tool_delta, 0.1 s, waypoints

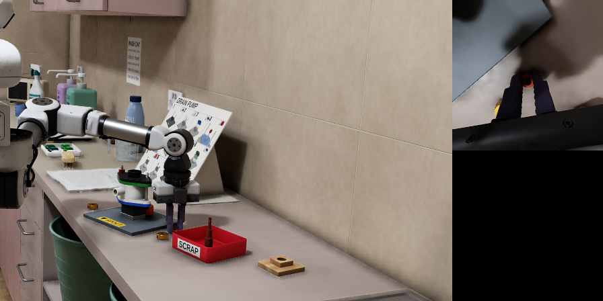R -102 507 1647, 1 100 0, 94 -1 34, 16. Base. Camera 1434, 1 18 98, 100 -6 0

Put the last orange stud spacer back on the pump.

R500500453500500500484 B500500500
